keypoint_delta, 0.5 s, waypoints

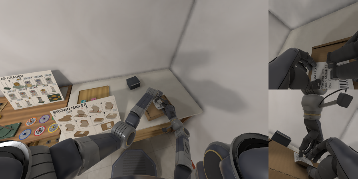R 230 667 367, -24 64 73, -10 -76 64, 15, tips 14 32 124, 24 61 125, 6 61 125, -10 40 62, -22 40 56. L 204 673 438, 2 100 2, -65 3 -76, 32, tips 16 -26 124, 22 -74 126, 4 -72 125, -13 -73 121, -28 -75 109. Base. Camera 761, 0 77 64, 100 0 0

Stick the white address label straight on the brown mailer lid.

R500496501501505494500496503t502494501i500500500m500501500r500500504l501500503 L498508499489499486507500507t499513501i500500500m500497501r500499500l500500500 B500500500
